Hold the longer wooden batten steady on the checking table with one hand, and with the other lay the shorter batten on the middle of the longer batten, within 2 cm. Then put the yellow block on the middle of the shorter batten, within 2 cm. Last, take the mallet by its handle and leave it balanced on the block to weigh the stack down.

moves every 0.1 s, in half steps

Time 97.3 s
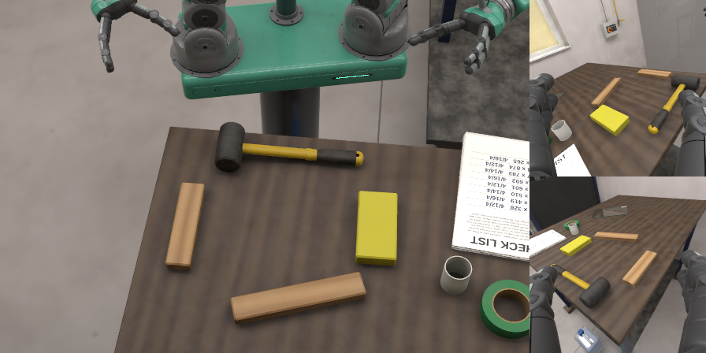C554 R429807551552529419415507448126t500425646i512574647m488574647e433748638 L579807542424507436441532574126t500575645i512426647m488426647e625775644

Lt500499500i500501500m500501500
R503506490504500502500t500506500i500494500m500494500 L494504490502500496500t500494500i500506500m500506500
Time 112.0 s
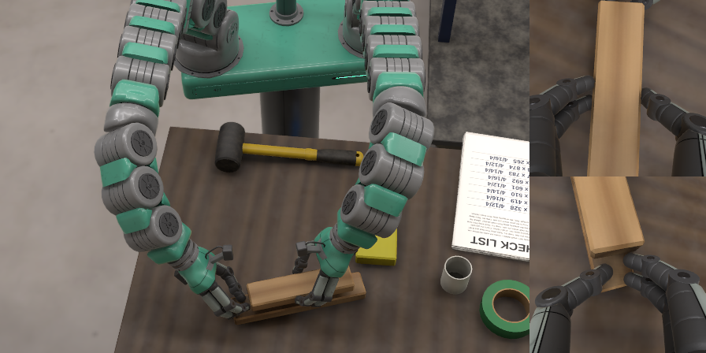C554 R478864437560578479500474403010t500486645i512514646m488514646e436790512 L508858443451586488478501598044t500530645i512469647m488469646e553794513

L500524500
Rt500496502 L501518498t500483495i500514496m500513497
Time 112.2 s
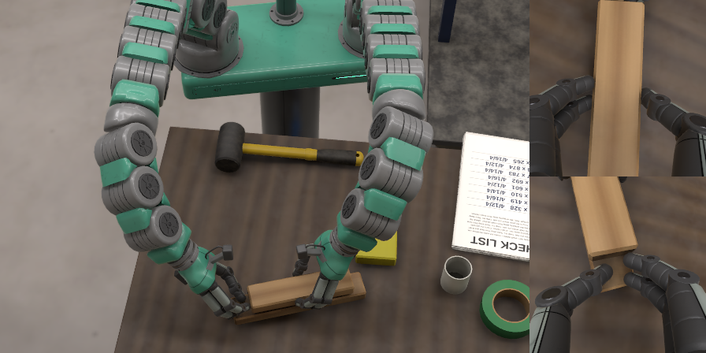C554 R478864437560578479500474403010t500486645i512514646m488514646e436790512 L508862443451586489479501598044t500530645i512469646m488469646e553795513

Rt500496502 L500510500t500494499i500505499m500505499
L500504500t500501500i500499500m500499500
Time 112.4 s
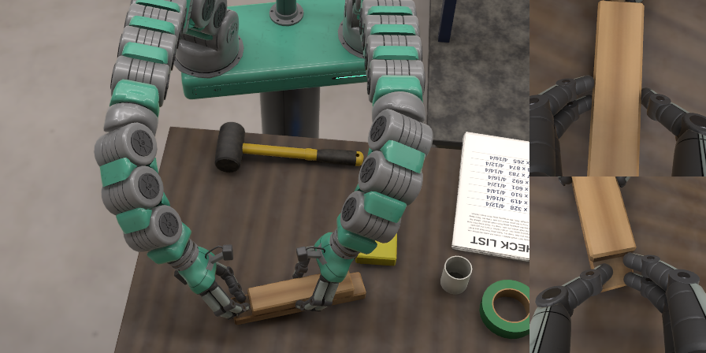C554 R478864437560578479500474403010t500486645i512514646m488514646e436790512 L508863443451586488478501598045t500530645i512468646m488468646e553795513

Lt500501500i500499500m500499500
Rt500495502 Lt500502500i500498500m500498500
Lt500502500i500498500m500498500
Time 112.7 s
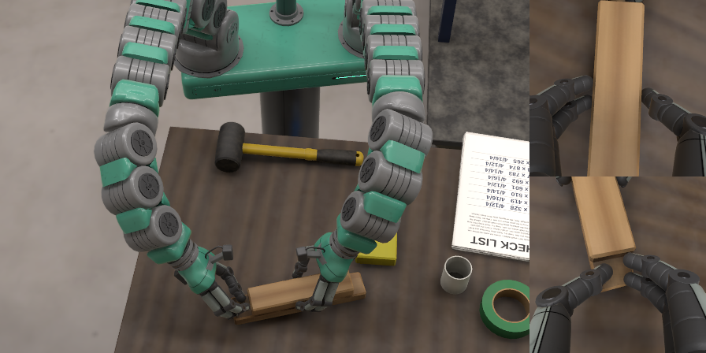C554 R478864437560578479500474403010t500486645i512514646m488514646e436790512 L508863443451586488478501598049t500533646i512466646m488467646e553795513

Lt500507500i500495500m500494500
Li500495500
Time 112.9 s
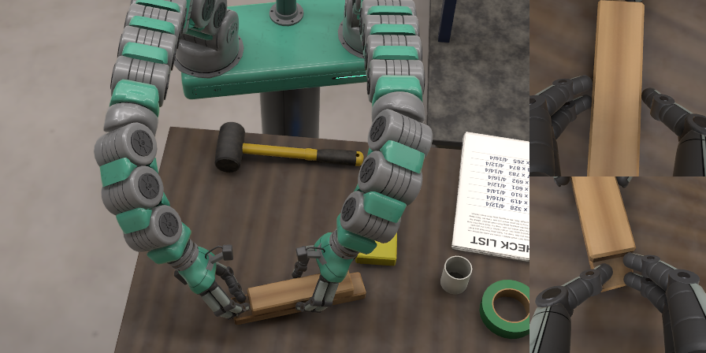C554 R478863437560578479500474403010t500486645i512514646m488514646e436790512 L508863443451586488478501598055t500536646i512464646m488464646e553795513

Li500497500m500497500
Rt500494502
hold
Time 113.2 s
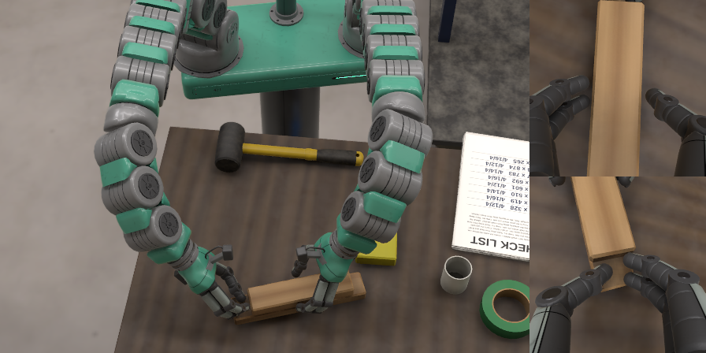C554 R478863437560578479500474403010t500486645i512514646m488514646e436790512 L508863443451586488478501598060t500539645i512462646m488462646e553795513

hold
R499494502t500489502i500504500m500504500 L500480500t500504500i500496500m500496500
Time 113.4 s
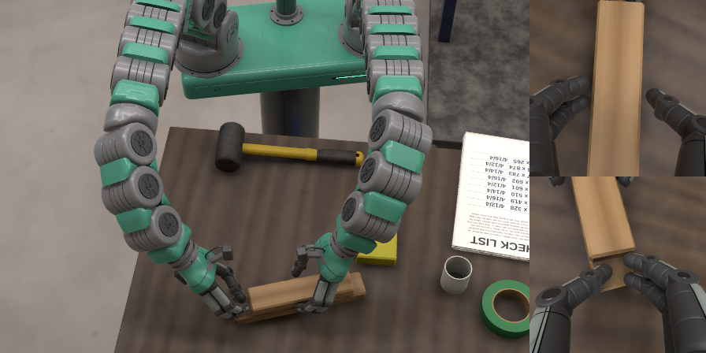C554 R478863437559578479500474403011t500485645i512514646m488514646e436790512 L508863443451586488478501598060t500539645i512462646m488462646e553795513

R495476504i500503500m500503500 L503458504500498500500t500503500i500497500m500497500
R489450512502502501500t500485501i500508500m500508500 L515440515499490502500t500508500i500492500m500492500
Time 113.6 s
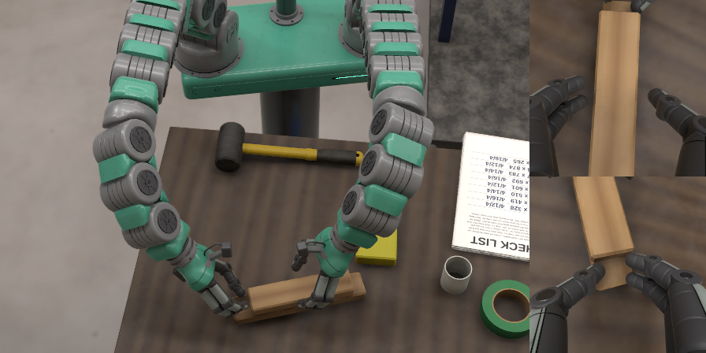C554 R477860437559578479500474403022t500476647i512516646m488516646e435789512 L509858444451586488477501597065t500542645i512460646m488459646e553793514

R482432518506506501500t500491499i500512500m500512500 L526438527499480502500t500512500i500488500m500488500
R472422524513510500500t500490498i500517500m500517500 L533452535499472502500t500513500i500486500m500486500
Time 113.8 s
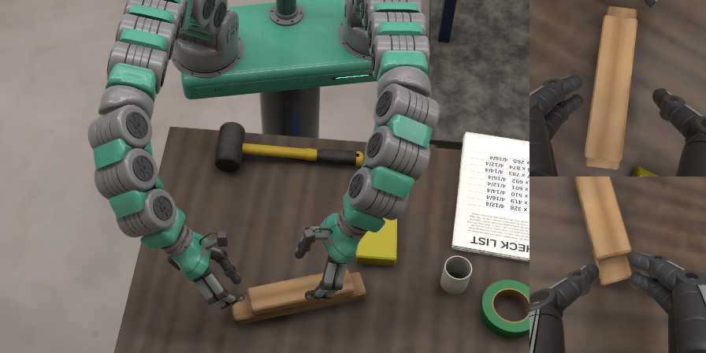C554 R475852440558579480497477403036t500470646i512523646m488523646e435784515 L512851447451586483469501595079t500549646i512453647m488452647e554786519

R465422529520514501500t500490498i500517500m500517500 L534474538500466500500m500490500
R461420532522518500500t500492499 L538488540500462500500t500505500
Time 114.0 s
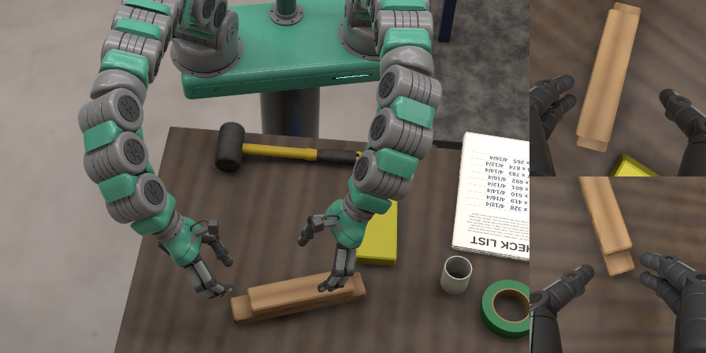C554 R471844443557580482492484402052t500464645i512533646m488533646e433779517 L516849451453585477457501590091t500555646i512446647m488446647e556777527

R459422535523518499500t500495500i500507500m500507500 L539494543499460502500
R459428535522518498500 L541496544499460502500
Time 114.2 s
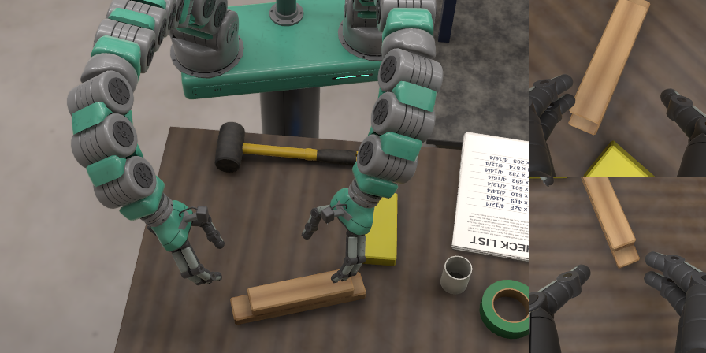C554 R468838446556581484486490401058t500462645i512537646m488537646e430775520 L519849454456585471447501585093t500556646i512445646m488445647e557771535

R463436533519514498500 L539498543499460502500
R472450524513508500500 L539502543500460500500
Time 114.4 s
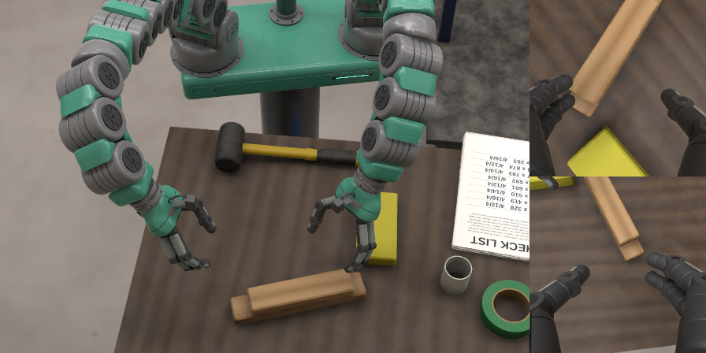C554 R463830450556582487480498402059t500461645i512538646m488538646e427771522 L524849460460584463432501574093t500556646i512445646m488445647e558766542

R477468518507504499500 L539502543500462500500
R488482510 L539502543499460502500
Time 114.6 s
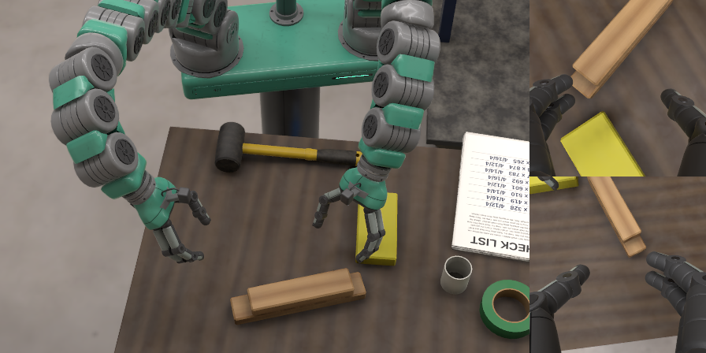C554 R461827452556582487479500402059t500461645i512538646m488538646e426770523 L529849464466584457423501564094t500556646i512445646m488445647e557763549

L538504540499460502500
L537506542500460500500
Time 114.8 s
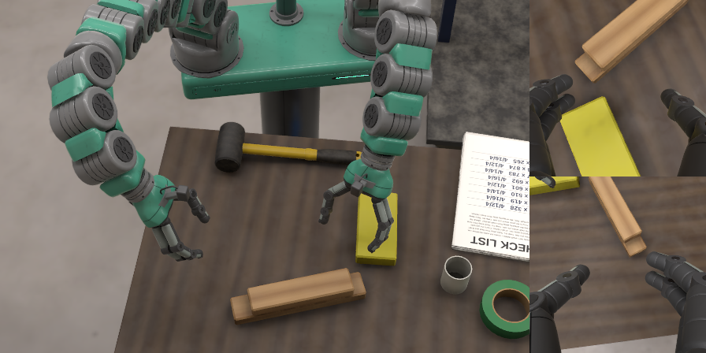C554 R461826452556582488479500402059t500461645i512538646m488538646e425769523 L533849468472583452414500551094t500556646i512445646m488445647e556760555

L537508542500460500500
L537510542500460500500
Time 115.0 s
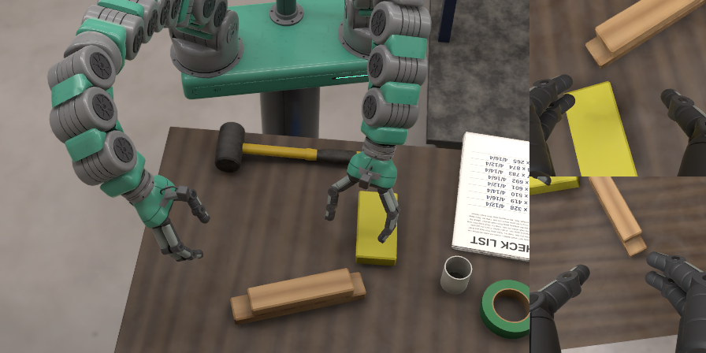C554 R461827452556582488479500402059t500461645i512538646m488538646e425770523 L536850471477583449409500542094t500556646i512445646m488445647e554759561

L538512540498460499500
L536516539498462499500
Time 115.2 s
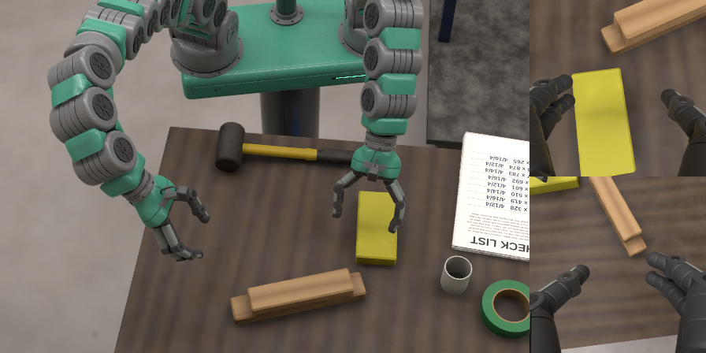C554 R461827452556582488479500402059t500461645i512538646m488538646e425770523 L540851476484582446404500528094t500556646i512445646m488445647e550758566

L536520539498466499500
L530524534500476500500
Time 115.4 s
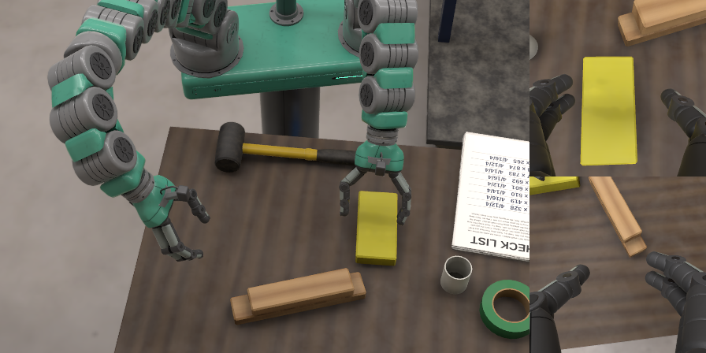C554 R461827452556582488479500402059t500461645i512538646m488538646e425770523 L545854481492582443401500513094t500556646i512445646m488445647e547758570

L522530523500488500500
L511522513
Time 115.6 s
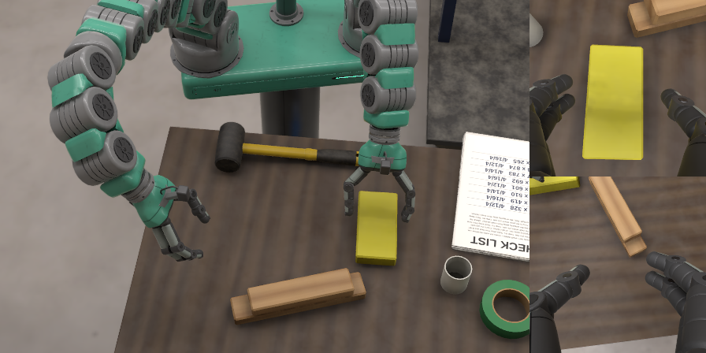C554 R461827452556582488479500402059t500461645i512538646m488538646e425770523 L547856482494582443401500511094t500556646i512445646m488445647e547759571

L504508505501498498500
hold
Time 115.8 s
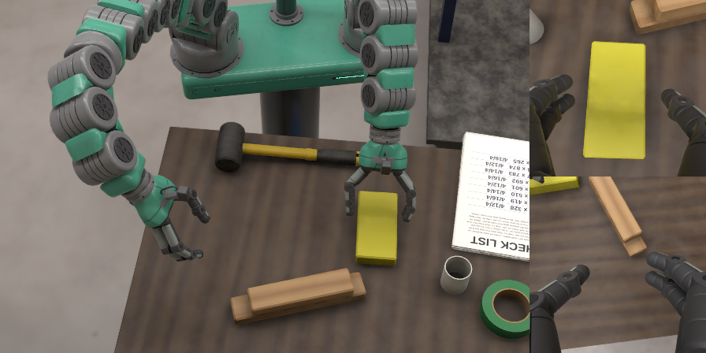C554 R461827452556582488479500402059t500461645i512538646m488538646e425769523 L547857483495582443400500510094t500556646i512445646m488445647e547759571

hold
L498514499
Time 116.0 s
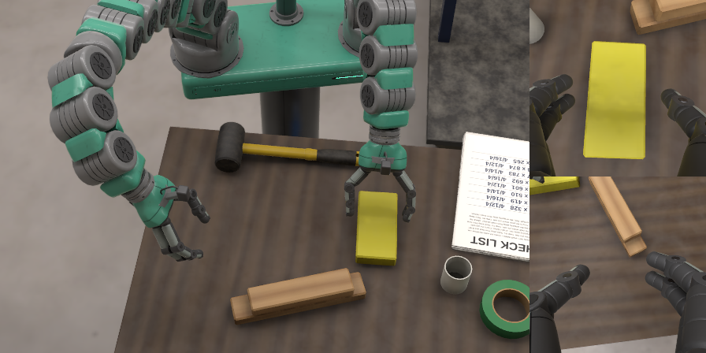C554 R461827452556582488479500402059t500461645i512538646m488538646e425769523 L547857483495582443400500510094t500556646i512445646m488445647e546759571

L498530499
L500542500
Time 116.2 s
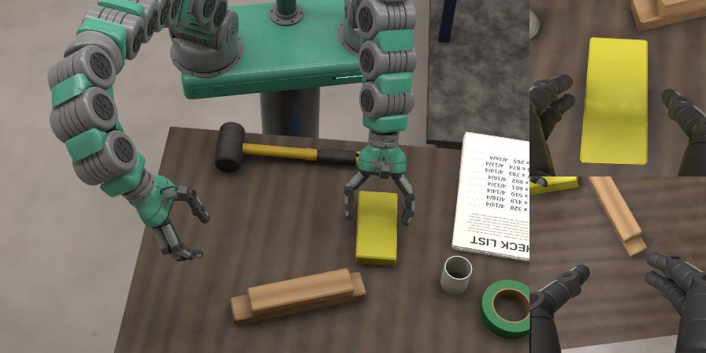C554 R461827452556582488479500402059t500461645i512538646m488538646e425769523 L547860483495582443400500510094t500556646i512445646m488445647e547761569

L500546500t500496500i500503500m500503500
L499540502t500490500i500509500m500509500
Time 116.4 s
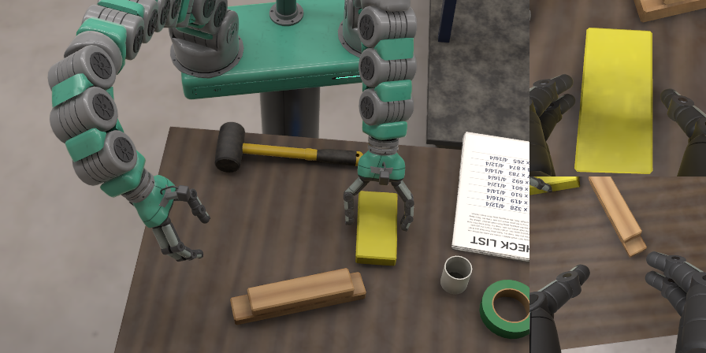C554 R461827452556582488479500402059t500461645i512538646m488538646e425769523 L547866483495582443400500510091t500554646i512446646m488446646e548763567

L500526500t500487500i500513500m500512500
L502514501t500491500i500513500m500512500
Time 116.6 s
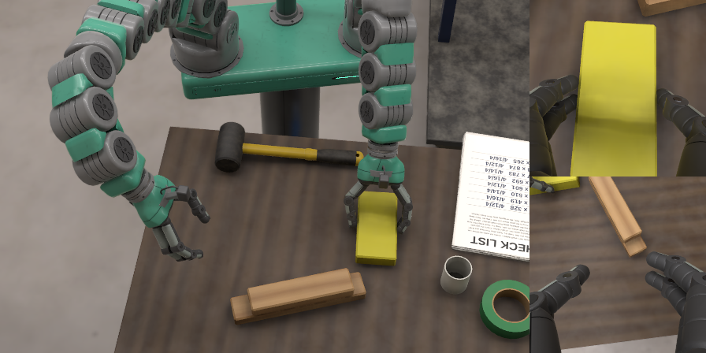C554 R461827452556582488479500402059t500461645i512538646m488538646e425769523 L547868483495582443400500510079t500548646i512452646m488452646e549764565

Lt500498500i500501500m500505500
L499502502t500504500i500501500m500501500
Lt500499500i500503500m500503500
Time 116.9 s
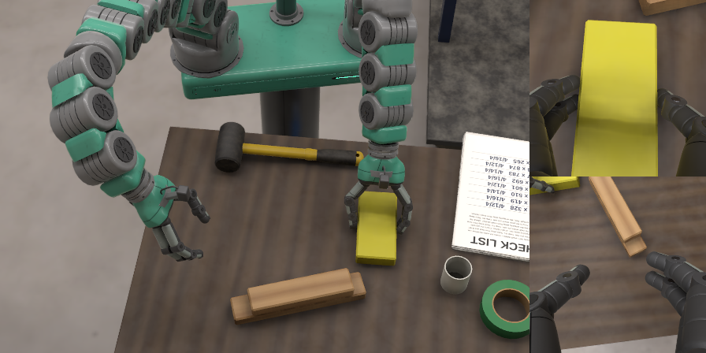C554 R461827452556582488479500402059t500461645i512538646m488538646e425769523 L547868483495582443400501510076t500548646i512454646m488454646e550765565

Lt500495500i500506500m500505500
Lt500495500i500507500m500506500
Lt500492500i500510500m500510500
Lt500492500
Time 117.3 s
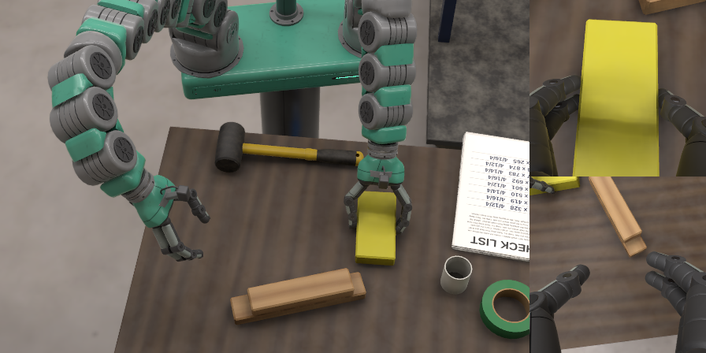C554 R461827452556582488479500402059t500461645i512538646m488538646e425769523 L547869483495582443400501510074t500548646i512456646m488456646e549765565

Lt500491500
hold
hold
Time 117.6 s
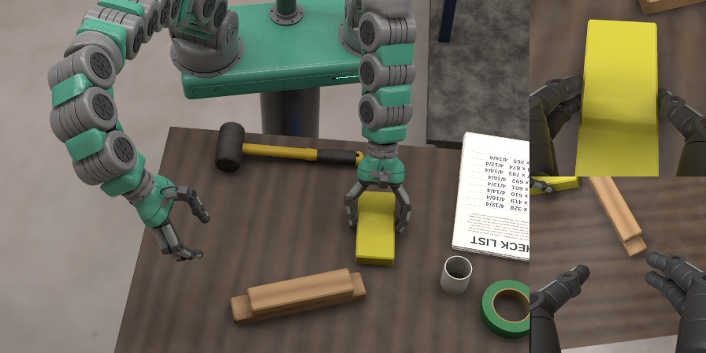C554 R461827452556582488479500402059t500461645i512538646m488538646e425769523 L547869483495582443400501510072t500547646i512458647m488458647e549765565

L500486500
L498468499
